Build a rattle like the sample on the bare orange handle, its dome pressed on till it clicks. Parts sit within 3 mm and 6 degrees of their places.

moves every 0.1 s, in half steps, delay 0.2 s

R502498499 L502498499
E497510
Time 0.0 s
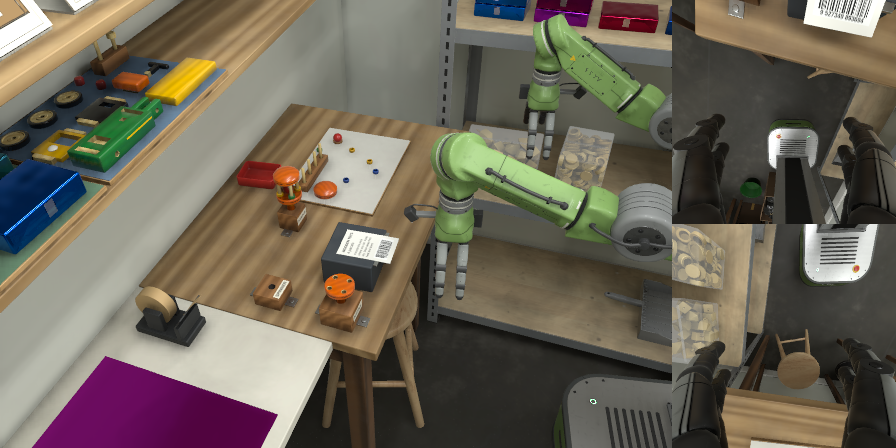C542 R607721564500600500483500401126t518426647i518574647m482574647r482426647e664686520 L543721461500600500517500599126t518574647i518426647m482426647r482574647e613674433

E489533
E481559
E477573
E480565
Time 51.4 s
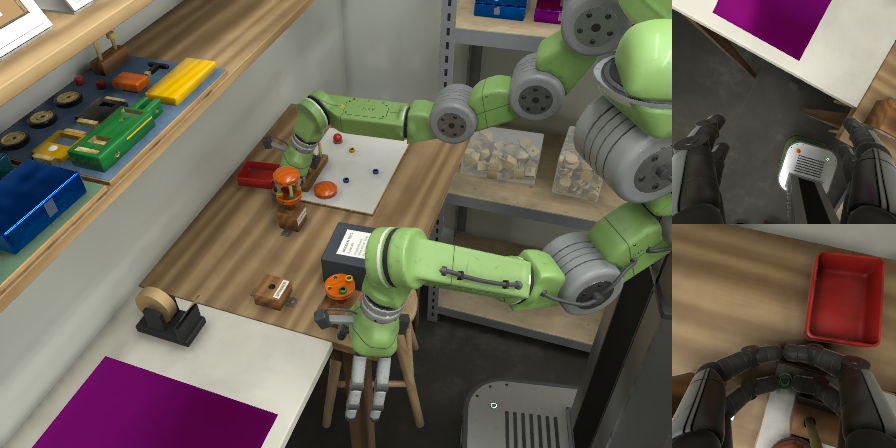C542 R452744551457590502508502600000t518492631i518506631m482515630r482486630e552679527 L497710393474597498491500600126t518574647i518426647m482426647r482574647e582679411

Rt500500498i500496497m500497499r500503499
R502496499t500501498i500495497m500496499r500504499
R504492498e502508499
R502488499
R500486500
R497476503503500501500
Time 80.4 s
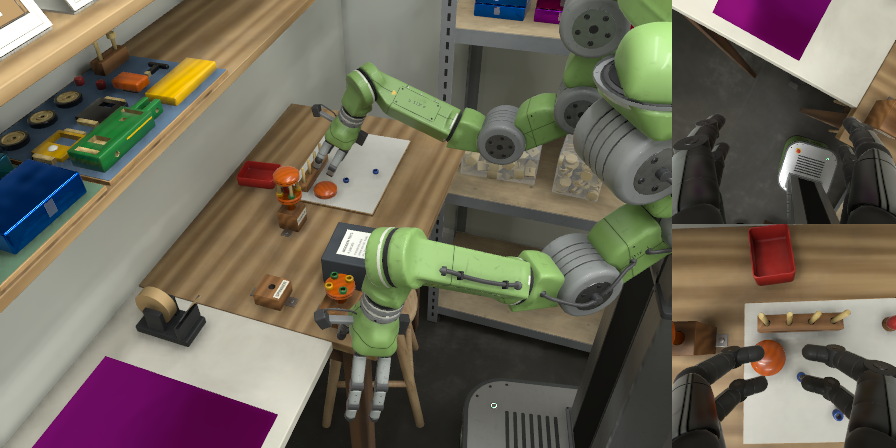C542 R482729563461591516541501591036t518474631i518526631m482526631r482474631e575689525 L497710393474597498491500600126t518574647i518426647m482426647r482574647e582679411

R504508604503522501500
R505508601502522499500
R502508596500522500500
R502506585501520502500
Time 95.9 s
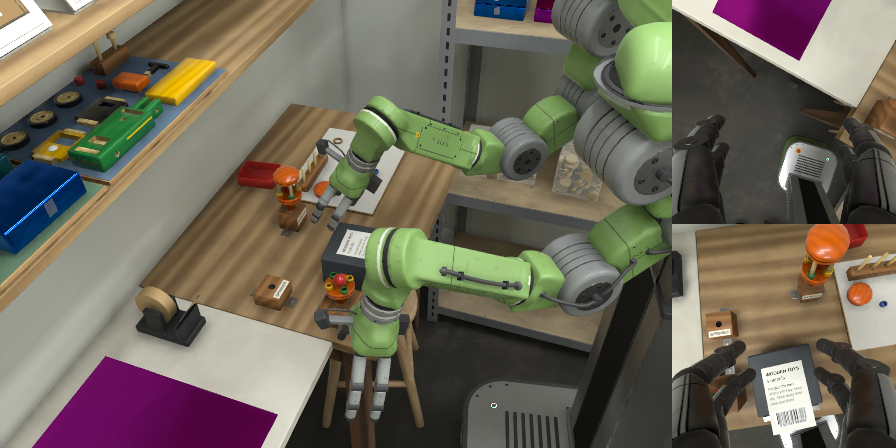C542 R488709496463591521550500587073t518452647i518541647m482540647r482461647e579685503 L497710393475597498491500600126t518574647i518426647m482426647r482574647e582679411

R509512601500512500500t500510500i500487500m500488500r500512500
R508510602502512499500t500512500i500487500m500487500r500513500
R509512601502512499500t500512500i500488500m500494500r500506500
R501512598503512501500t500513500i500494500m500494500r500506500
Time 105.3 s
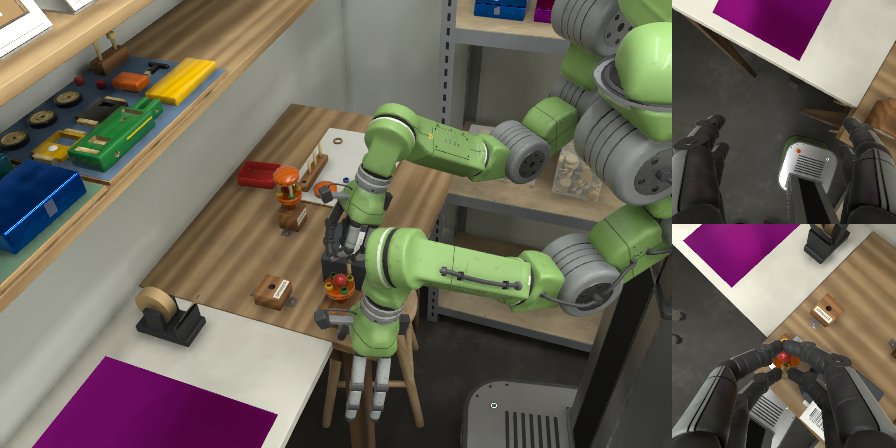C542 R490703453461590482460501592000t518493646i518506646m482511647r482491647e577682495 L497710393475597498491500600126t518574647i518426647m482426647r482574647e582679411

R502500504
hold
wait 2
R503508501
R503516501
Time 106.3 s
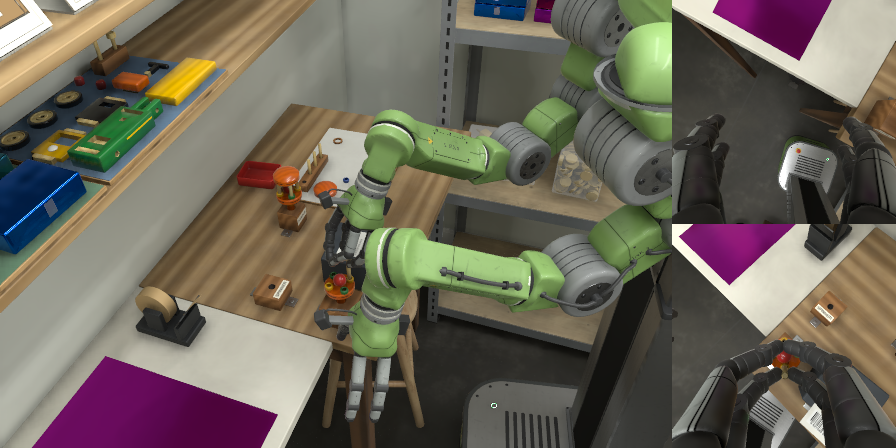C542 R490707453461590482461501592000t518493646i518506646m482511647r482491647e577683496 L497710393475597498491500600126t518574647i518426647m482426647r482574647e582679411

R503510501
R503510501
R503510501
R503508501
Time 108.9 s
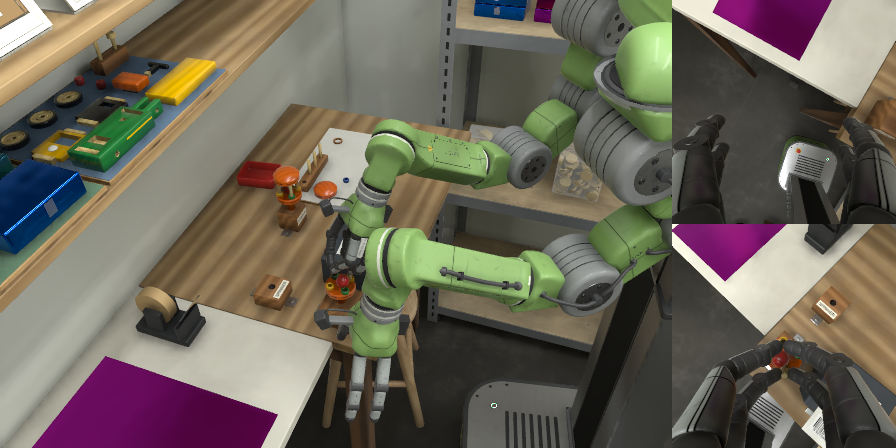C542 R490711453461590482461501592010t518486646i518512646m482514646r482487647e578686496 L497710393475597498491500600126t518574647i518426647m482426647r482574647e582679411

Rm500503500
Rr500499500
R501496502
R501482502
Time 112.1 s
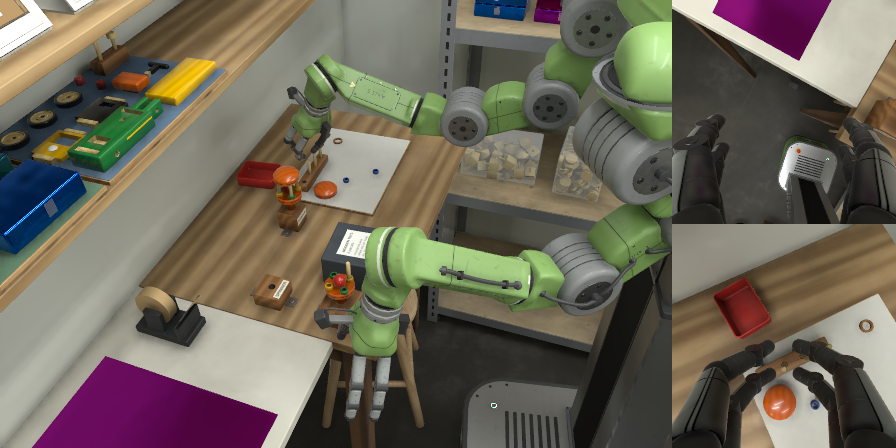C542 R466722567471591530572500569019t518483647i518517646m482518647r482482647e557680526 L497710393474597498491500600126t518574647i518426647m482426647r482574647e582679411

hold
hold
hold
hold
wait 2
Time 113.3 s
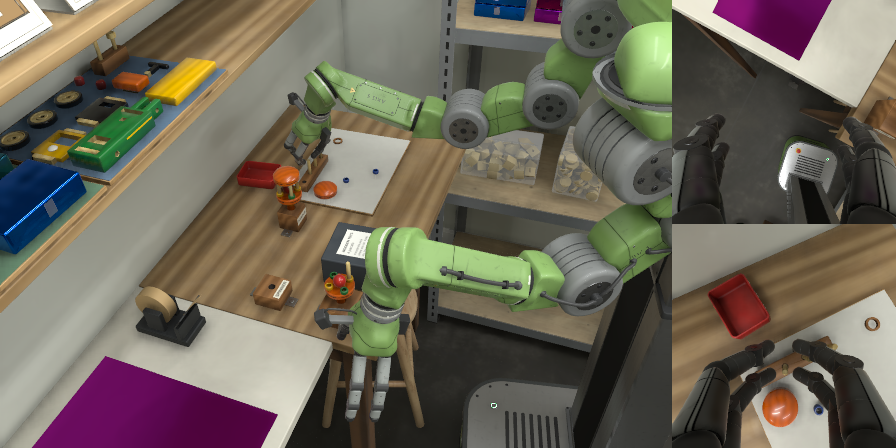C542 R466728566471591530572500569019t518483647i518517646m482518647r482482647e558682525 L497710393474597498491500600126t518574647i518426647m482426647r482574647e582679411

hold
R502498499
hold
Rt500503500i500497500m500497500r500503500
Rt500505500i500495500m500495500r500506500
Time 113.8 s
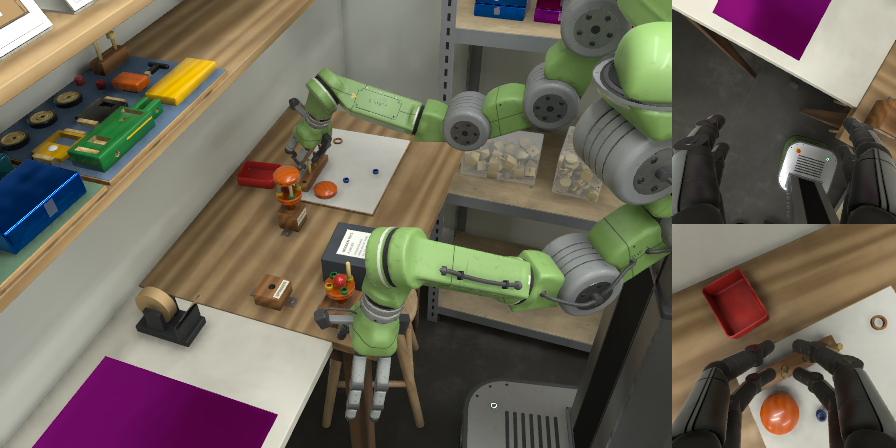C542 R466729566470590531572500569019t518483647i518517646m482518647r482482647e558683525 L497710393474597498491500600126t518574647i518426647m482426647r482574647e582679411

Rt500505500m500495500
Rt500505500i500495500m500495500r500506500
Rt500505500i500495500m500495500r500506500
Rt500505500i500495500m500495500r500506500
Rt500505500i500495500m500497500r500503500
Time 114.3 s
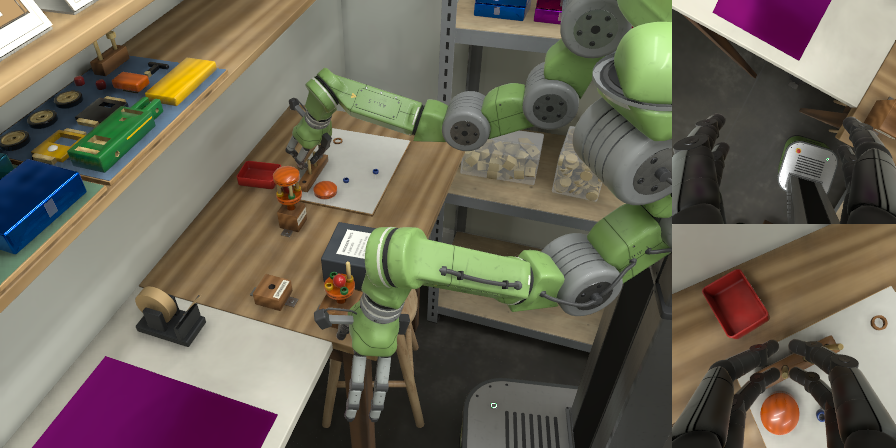C542 R466729566470590531572500569006t518490647i518511647m482512647r482489647e558683525 L497710393474597498491500600126t518574647i518426647m482426647r482574647e582679411

Rt500505500i500495500m500499499r500501499
Rt500501499i500498499m500495498r500505498
R502492499t500504497i500493496m500490495r500511495
R503486501i500494496m500490496r500510496
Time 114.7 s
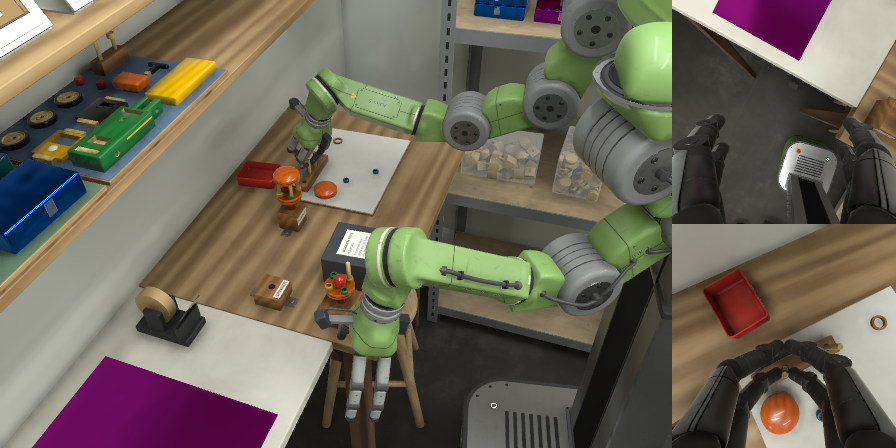C542 R466729566470590531572500569000t518494647i518508647m482512647r482490648e558683525 L497710393474597498491500600126t518574647i518426647m482426647r482574647e582679411

R503482501t500502498i500497498m500493497r500508497
R502482499t500502499m500493498
R502480499i500497499
R504478498
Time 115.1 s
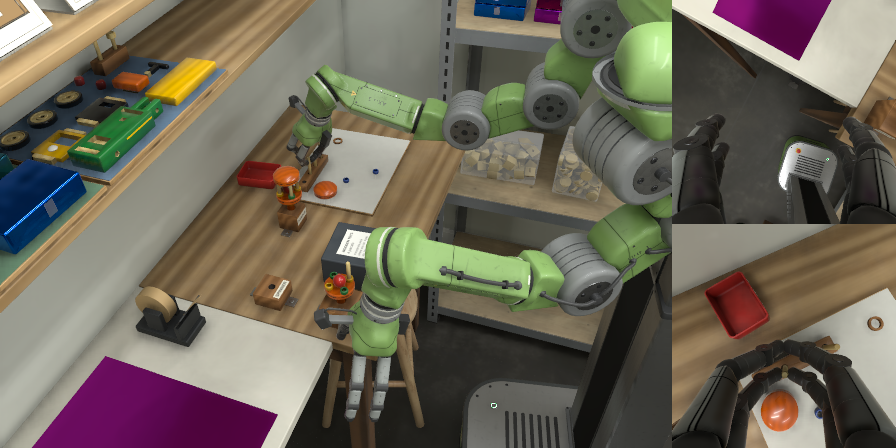C542 R466727567470590531572500569000t518494646i518507646m482511647r482491647e558682525 L497710393474597498491500600126t518574647i518426647m482426647r482574647e582679411

R509470491
R515466484
R521470479r500507497
R523476478
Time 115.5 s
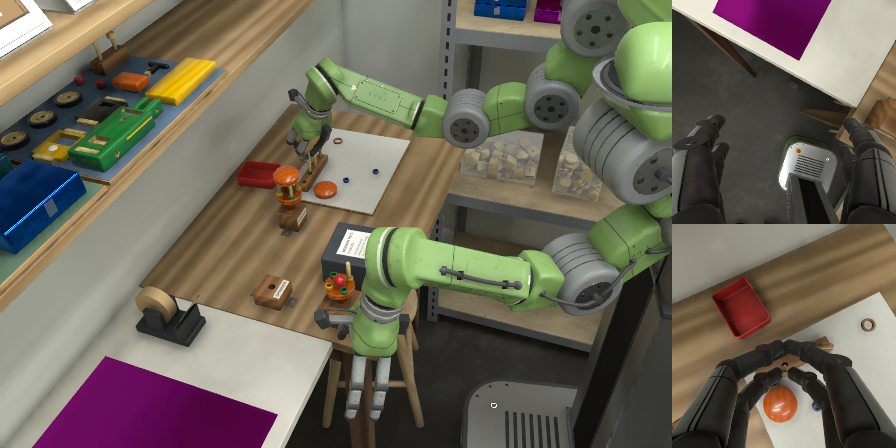C542 R468720565470590531572500569000t518494646i518507646m482511647r482491647e559681524 L497710393475597498491500600126t518574647i518426647m482426647r482574647e582679411

R516486486
R506496495
hold
hold
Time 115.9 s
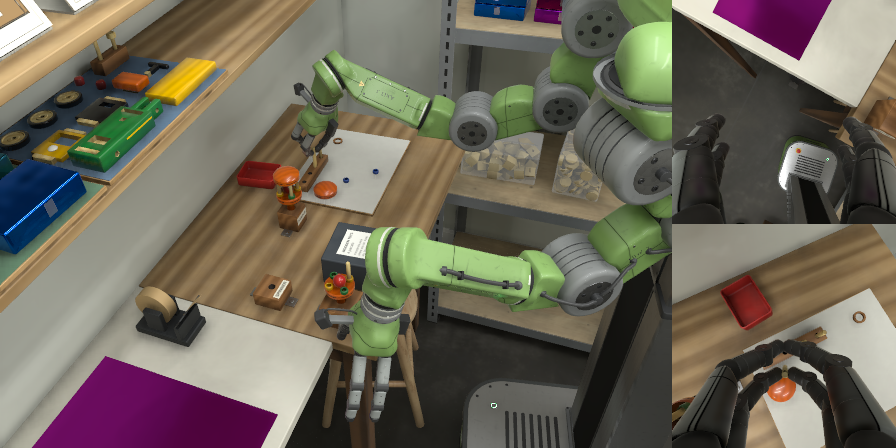C542 R471717562470590531572500569000t518494646i518507646m482511647r482491647e561682523 L497710393474597498491500600126t518574647i518426647m482426647r482574647e582679411

hold
hold
R510494484500494500500
R519492465500488500500
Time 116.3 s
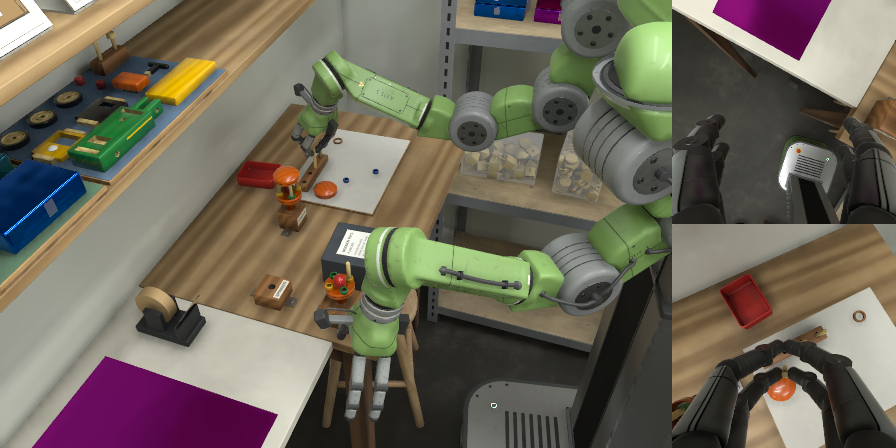C542 R471717562470590531572500569000t518494646i518507646m482511647r482491647e561682523 L497710393475597498491500600126t518574647i518426647m482426647r482574647e582679411

R529490445500482500500
R536490426500478500500
R538486414500474500500
R536484406500470500500
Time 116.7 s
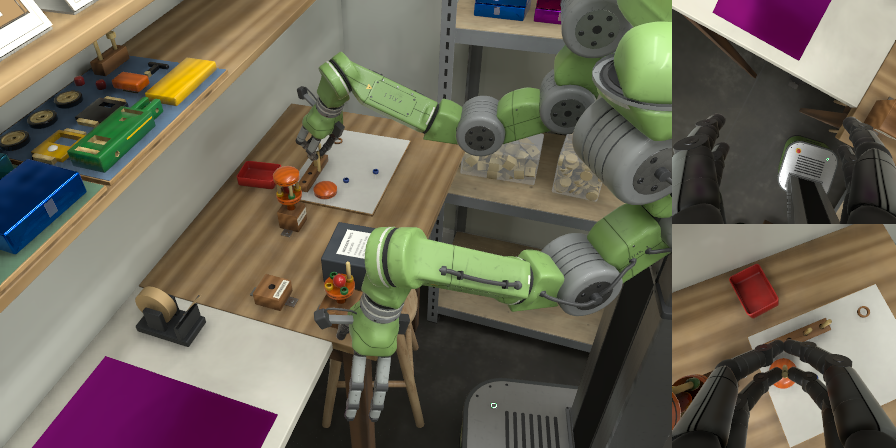C542 R475716552467590528564500576000t518494646i518507646m482511647r482491647e569685518 L497710393475597498491500600126t518574647i518426647m482426647r482574647e582679411

R531482400499468498500
R524480399499468498500
R516478400500468500500
R510476398500468500500
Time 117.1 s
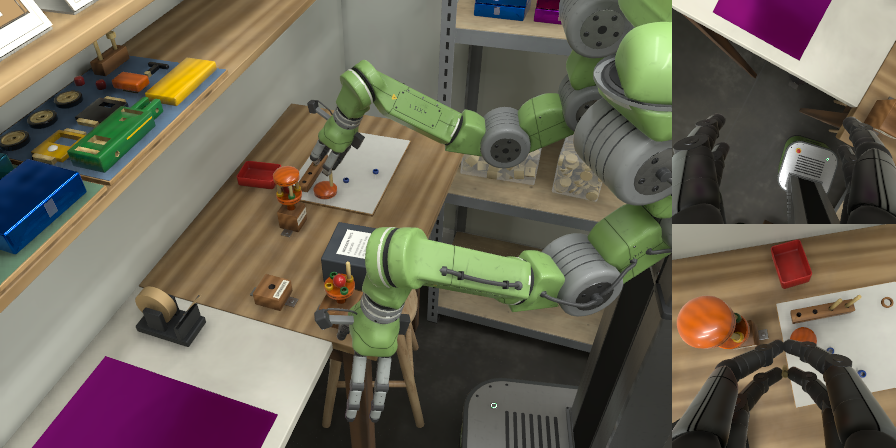C542 R482712531462590520546500589000t518494646i518507646m482511647r482491647e577687512 L497710393475597498491500600126t518574647i518426647m482426647r482574647e582679411

R508476397499470498500
R508474397497470499500
R508476399497468499500
R508474399498468501500
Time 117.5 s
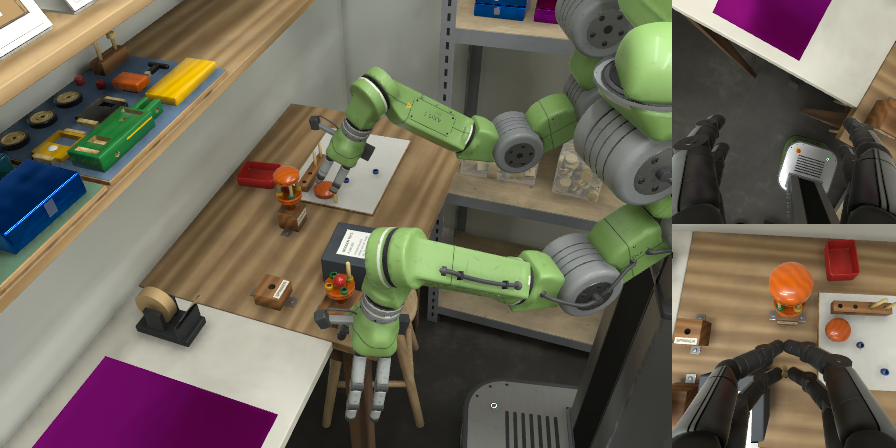C542 R484707506458590510521499598000t518494646i518507646m482511647r482491647e579685507 L497710393475597498491500600126t518574647i518426647m482426647r482574647e582679411

R509476401500470500500
R508474399500470500500
R508474399498468501500
R509476401497468499500
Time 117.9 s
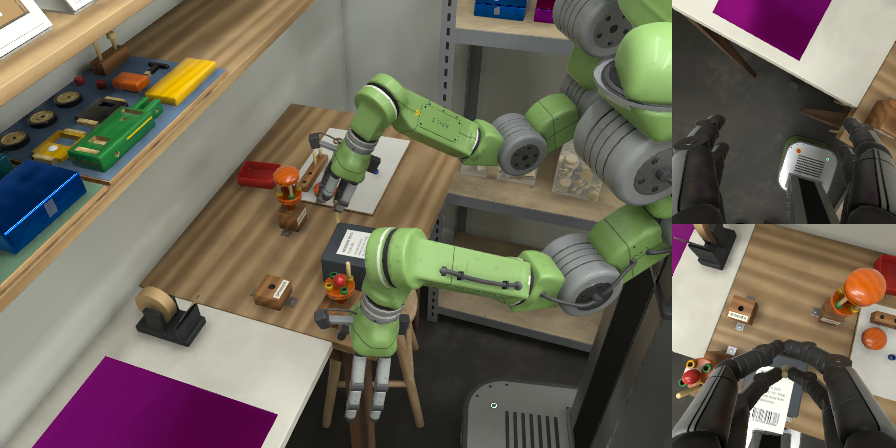C542 R485702486457590501501499600000t518494646i518507646m482511647r482491647e577683502 L497710393474597498491500600126t518574647i518426647m482426647r482574647e582679411

R508476399497470499500
R509476401498470501500
R509478405498470501500
R507484415498472501500
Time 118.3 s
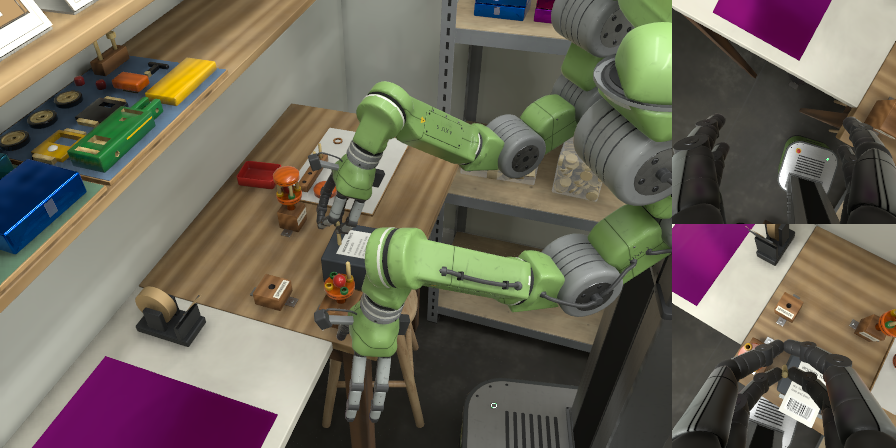C542 R486697463458590491477499597000t518494646i518507646m482511647r482491647e573679495 L497710393475597498491500600126t518574647i518426647m482426647r482574647e582679411

R506510442498482501500
R504538472498490501500
R504542489
R504532500
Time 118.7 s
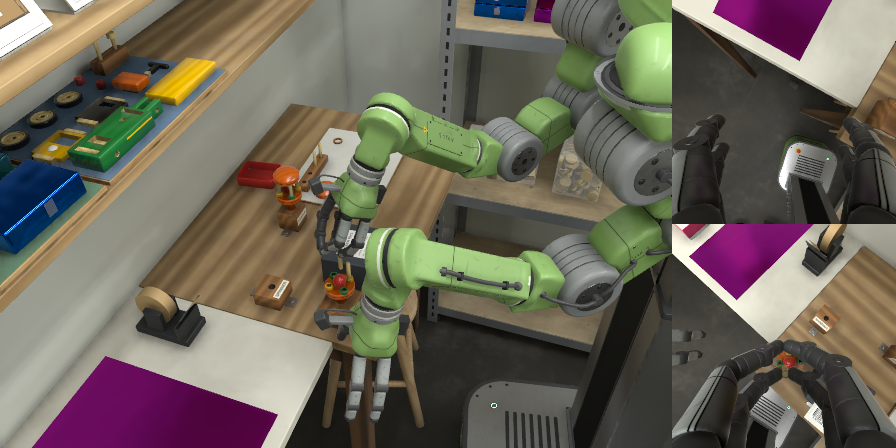C542 R487697447460590484461499592000t518494646i518507646m482511647r482491647e572678490 L497710393474597498491500600126t518574647i518426647m482426647r482574647e582679411

R503518503
R502504504
hold
hold
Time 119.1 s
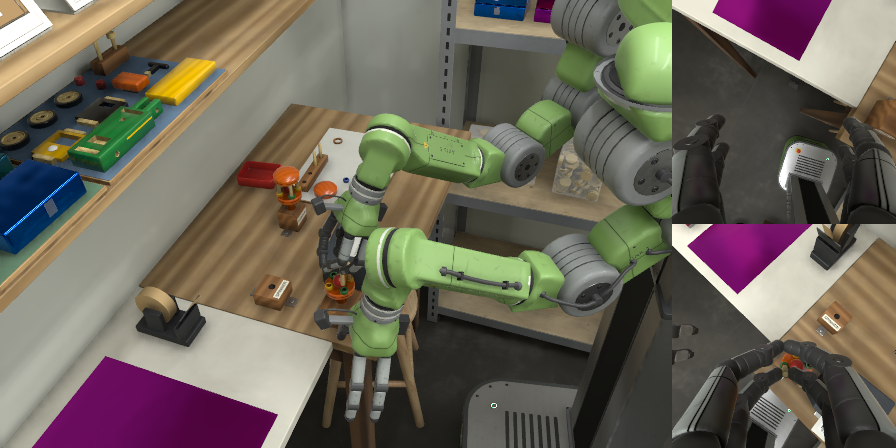C542 R488703446460590483460500592000t518494646i518507646m482511647r482491647e573681491 L497710393474597498491500600126t518574647i518426647m482426647r482574647e582679411

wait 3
R502498504
hold
R503500503
hold
hold
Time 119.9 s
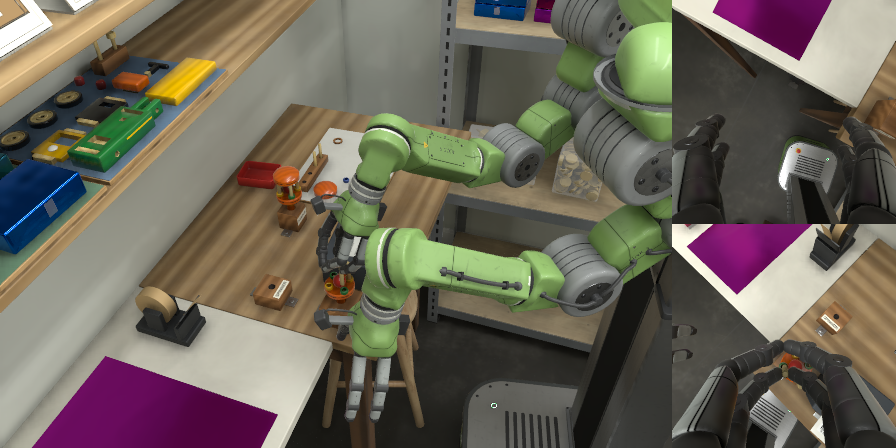C542 R488704446460590483460500592000t518494646i518507646m482511647r482491647e573681491 L497710393475597498491500600126t518574647i518426647m482426647r482574647e582679411

hold
R504506500
R505516497
R506516499
R503512501
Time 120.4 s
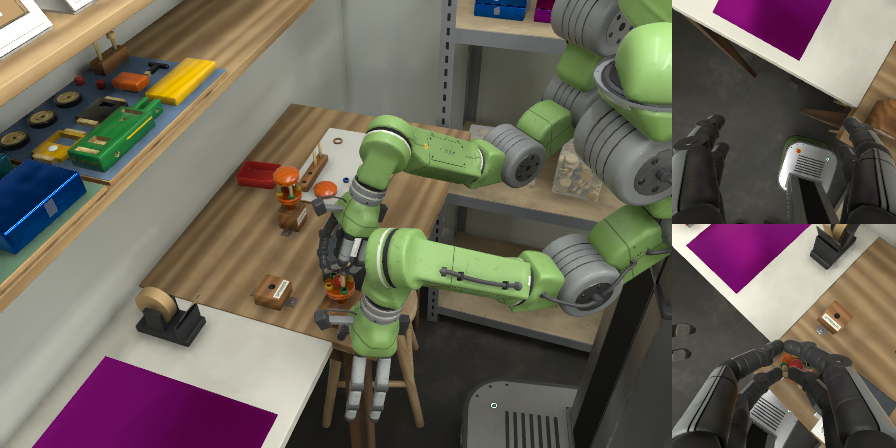C542 R488706446460590483460500592000t518494646i518507646m482511647r482491647e574682491 L497710393475597498491500600126t518574647i518426647m482426647r482574647e582679411

R502510504
R500510504
R500510504
R502510504
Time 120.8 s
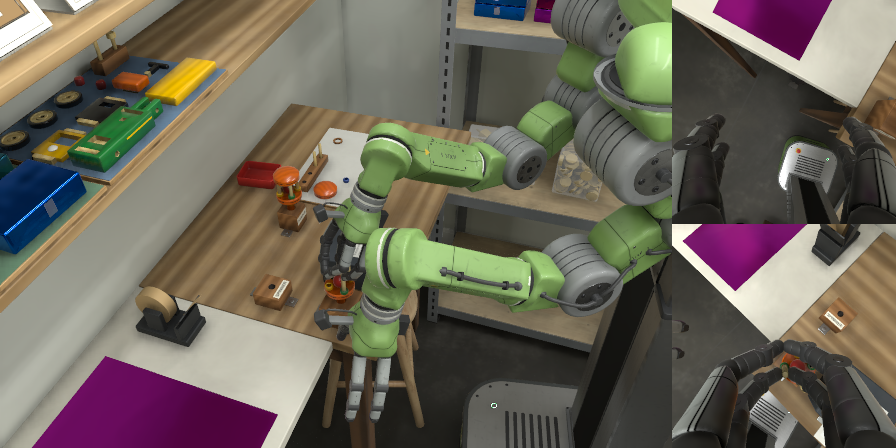C542 R488708446460590483460500592000t518494646i518507646m482511647r482491647e574683492 L497710393474597498491500600126t518574647i518426647m482426647r482574647e582679411

R503510503
R503508501
R503504501
hold
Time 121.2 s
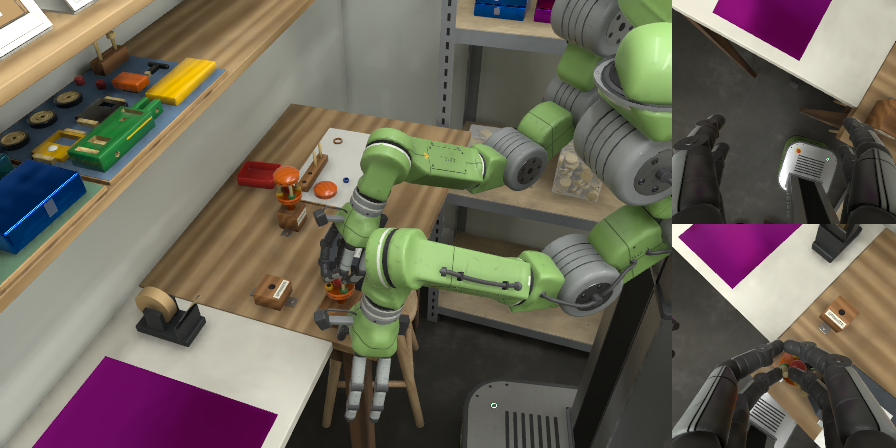C542 R488711446460590483460500592000t518494646i518507646m482511647r482491647e575684492 L497710393474597498491500600126t518574647i518426647m482426647r482574647e582679411

hold
hold
hold
hold
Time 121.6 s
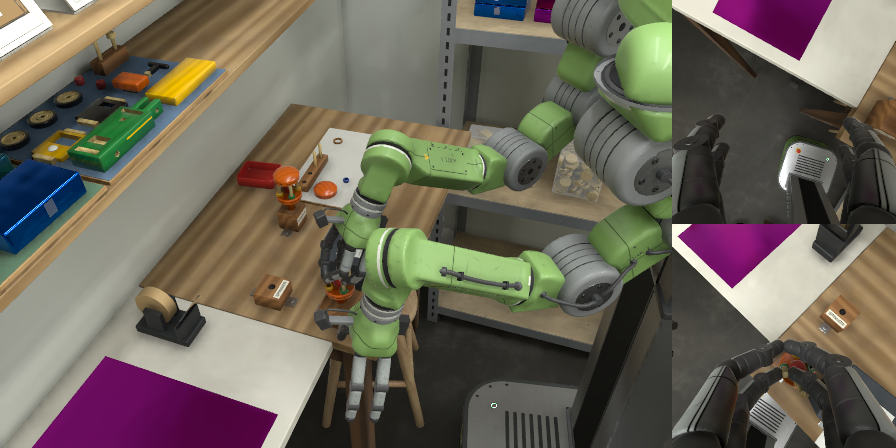C542 R488711446460590483460500592000t518494646i518507646m482511647r482491647e575684492 L497710393474597498491500600126t518574647i518426647m482426647r482574647e582679411

hold
hold
hold
hold
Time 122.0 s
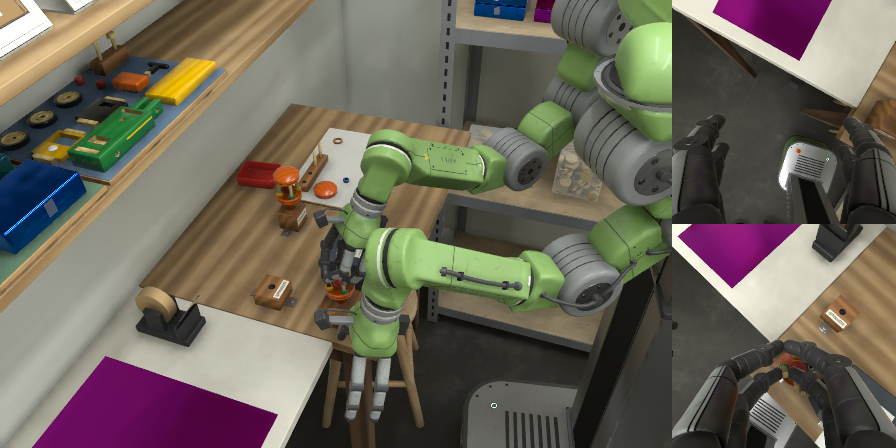C542 R488711446460590483460500592000t518494646i518507646m482511647r482491647e575684492 L497710393474597498491500600126t518574647i518426647m482426647r482574647e582679411

hold
hold
hold
hold
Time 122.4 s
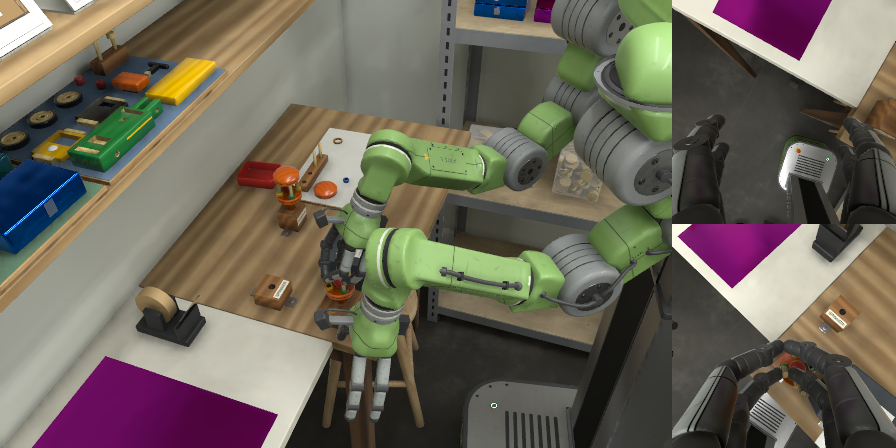C542 R488711446460590483460500592000t518494646i518507646m482511647r482491647e575684492 L497710393474597498491500600126t518574647i518426647m482426647r482574647e582679411

hold
hold
hold
hold
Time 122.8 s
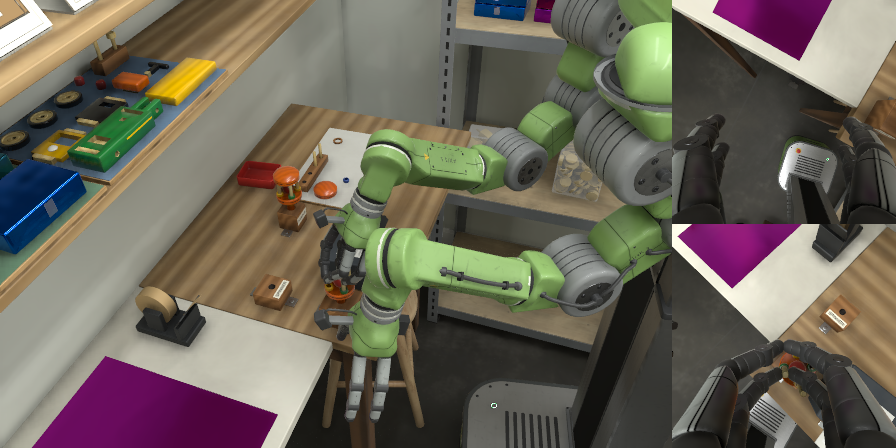C542 R488711446460590483460500592000t518494646i518507646m482511647r482491647e575684492 L497710393474597498491500600126t518574647i518426647m482426647r482574647e582679411

hold
hold
hold
hold
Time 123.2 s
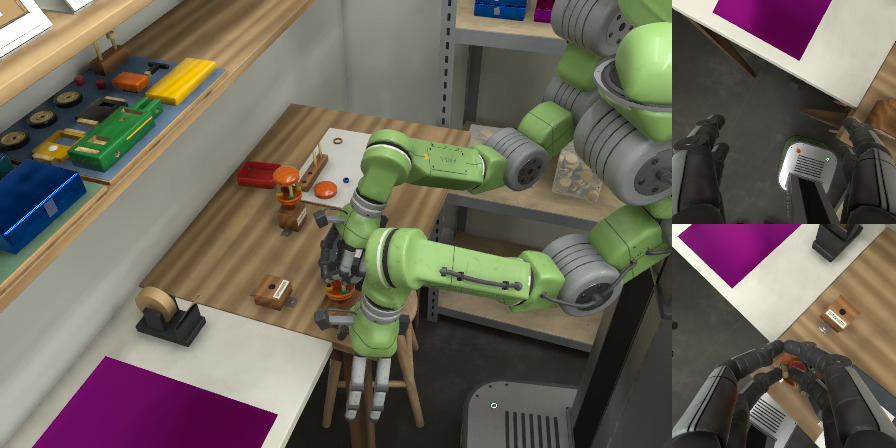C542 R488711446460590483460500592000t518494646i518507646m482511647r482491647e575684492 L497710393474597498491500600126t518574647i518426647m482426647r482574647e582679411

hold
hold
hold
hold
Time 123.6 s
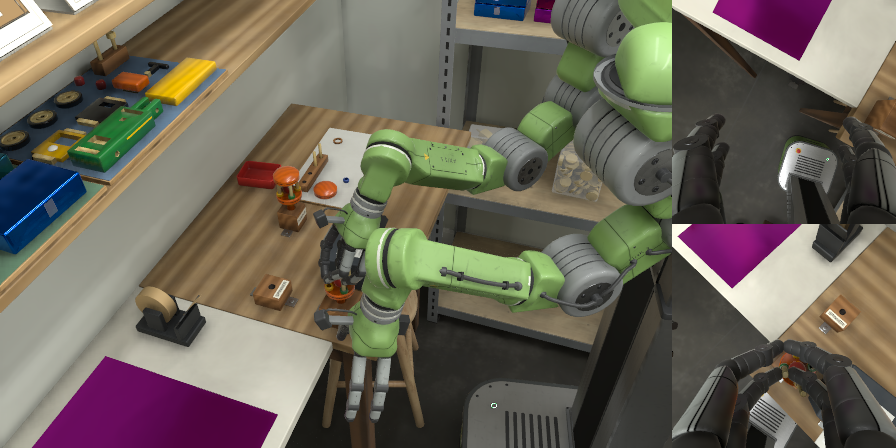C542 R488711446460590483460500592000t518494646i518507646m482511647r482491647e575684492 L497710393474597498491500600126t518574647i518426647m482426647r482574647e582679411

hold
hold
hold
hold
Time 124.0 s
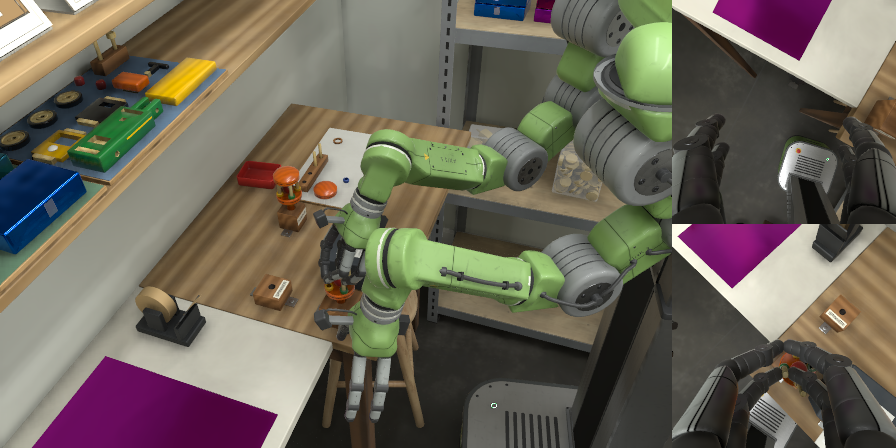C542 R488711446460590483460500592000t518494646i518507646m482511647r482491647e575684492 L497710393474597498491500600126t518574647i518426647m482426647r482574647e582679411

hold
hold
hold
hold
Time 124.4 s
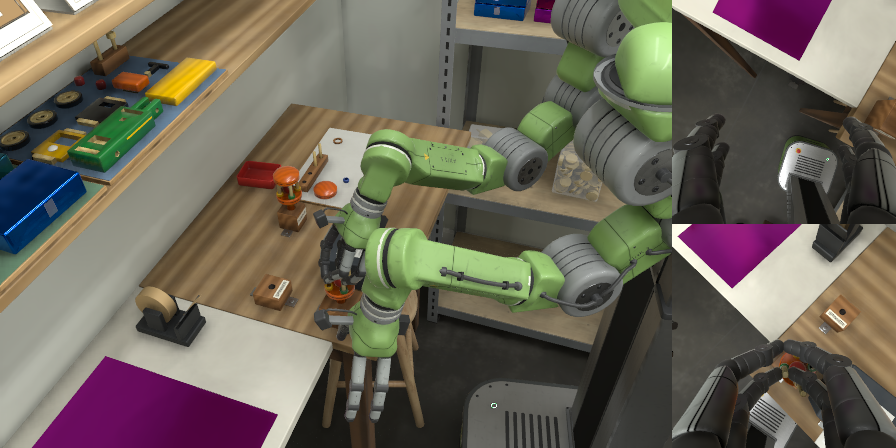C542 R488711446460590483460500592000t518494646i518507646m482511647r482491647e575684492 L497710393474597498491500600126t518574647i518426647m482426647r482574647e582679411

hold
hold
hold
hold
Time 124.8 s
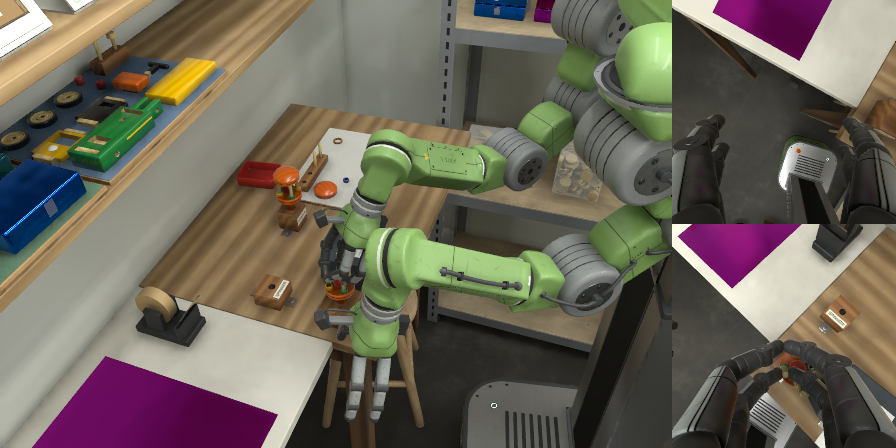C542 R488711446460590483460500592000t518494646i518507646m482511647r482491647e575684492 L497710393474597498491500600126t518574647i518426647m482426647r482574647e582679411

hold
hold
hold
hold
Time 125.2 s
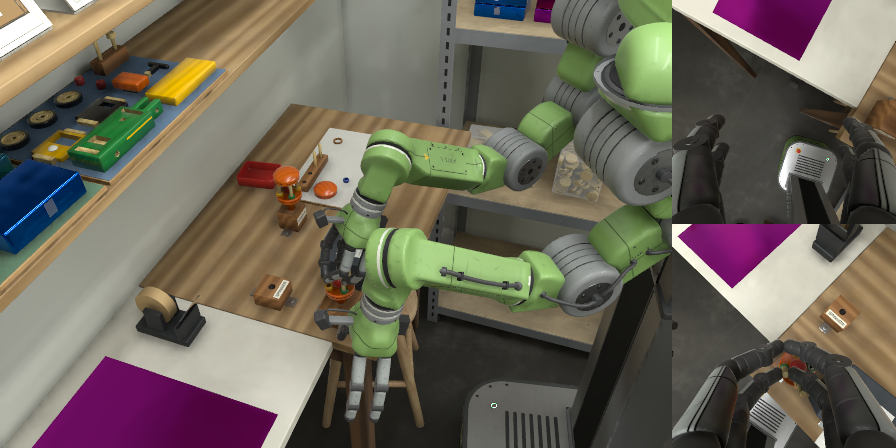C542 R488711446460590483460500592000t518494646i518507646m482511647r482491647e575684492 L497710393474597498491500600126t518574647i518426647m482426647r482574647e582679411

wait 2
Rt500501500i500499499m500495498r500505498
Rt500495500i500504500m500500499r500499499
Rt500490501i500509501m500505500r500493500
Rt500490501i500510501m500506500r500492500
Rm500507500r500492500
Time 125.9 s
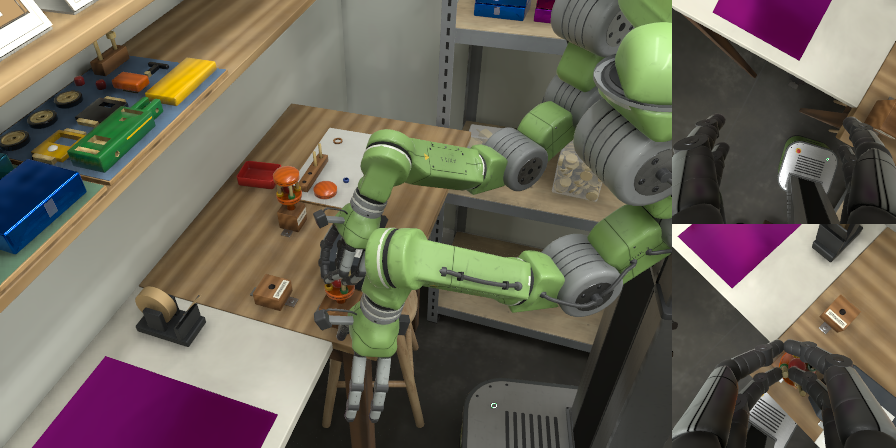C542 R488711446460590483460500592004t518489646i518510646m482512647r482489647e575684492 L497710393474597498491500600126t518574647i518426647m482426647r482574647e582679411

Rt500497500m500504500r500496500
hold
hold
R503486501
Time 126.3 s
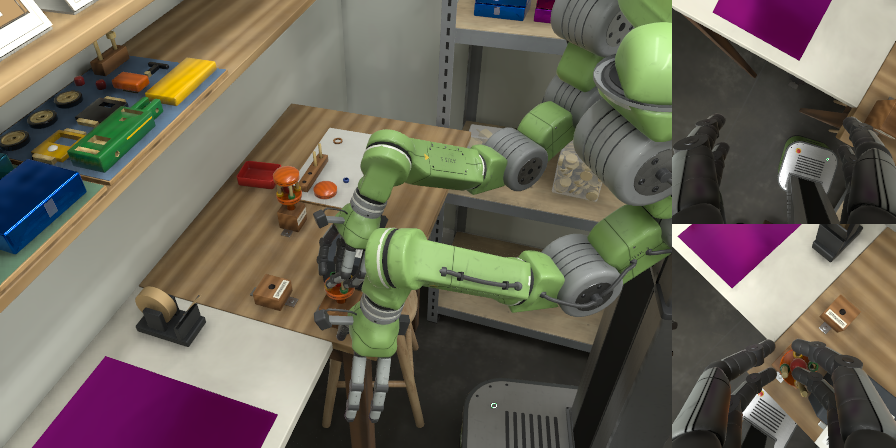C542 R488711446460590483460500592019t518483647i518517647m482518647r482482647e575684492 L497710393474597498491500600126t518574647i518426647m482426647r482574647e582679411

R503468501
R501462522500504500500
R499470551502512499500
R498486576502520499500
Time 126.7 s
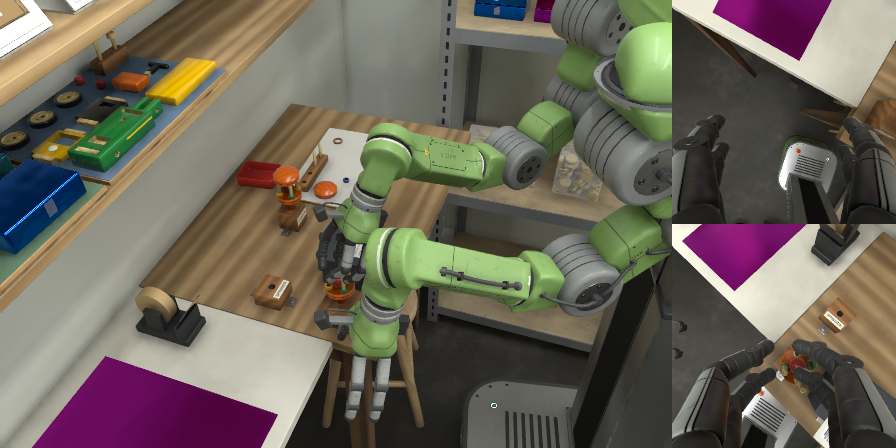C542 R488705450460590484463500593019t518482647i518517647m482518647r482482647e574682492 L497710393475597498491500600126t518574647i518426647m482426647r482574647e582679411

R495502595500524500500
R495510604500526500500
R493512604500528500500
R493510604502528499500
